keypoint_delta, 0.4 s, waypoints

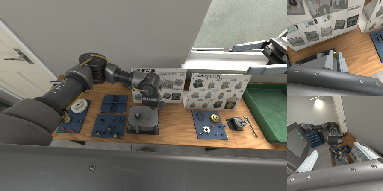R 308 201 275, -96 24 15, 18 8 98, 110. L 90 589 336, 27 88 39, 82 0 -57, 12. Base. Head 3 56. Camera 750, 0 83 56, 100 0 0

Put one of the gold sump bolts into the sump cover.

R499500500 L500504500489500508509500494 B500500500 E500500
